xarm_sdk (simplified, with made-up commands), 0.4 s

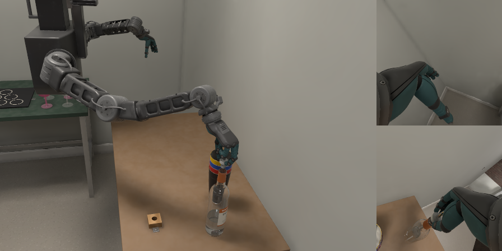R 653 -681 335, 0 0 -100, 61 -79 0, 22, tips 15 26 125, 25 62 126, 7 63 125, -10 43 56. L 439 451 335, 13 -4 -99, -55 -84 -4, 96, tips 15 12 123, 21 -106 124, 4 -106 125, -13 -107 122. Base. Camera 387 -1527 956, 14 86 -50, 99 -13 6
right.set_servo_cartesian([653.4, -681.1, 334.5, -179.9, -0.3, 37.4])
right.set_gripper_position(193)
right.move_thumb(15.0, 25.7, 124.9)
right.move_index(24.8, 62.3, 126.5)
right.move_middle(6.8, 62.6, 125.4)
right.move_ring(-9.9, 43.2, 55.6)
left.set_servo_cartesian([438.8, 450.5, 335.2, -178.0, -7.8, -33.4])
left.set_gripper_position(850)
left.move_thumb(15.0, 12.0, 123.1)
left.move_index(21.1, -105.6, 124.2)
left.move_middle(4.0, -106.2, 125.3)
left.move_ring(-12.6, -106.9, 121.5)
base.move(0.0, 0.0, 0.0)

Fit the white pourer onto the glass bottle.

right.set_servo_cartesian([653.4, -686.4, 311.8, -179.9, -0.4, 37.4])
right.set_gripper_position(56)
right.move_thumb(16.6, 40.3, 121.6)
right.move_index(22.1, 51.4, 122.9)
right.move_middle(6.1, 57.6, 123.3)
left.set_servo_cartesian([438.7, 450.5, 335.1, -178.0, -7.7, -33.4])
base.move(-0.1, 0.1, 0.0)
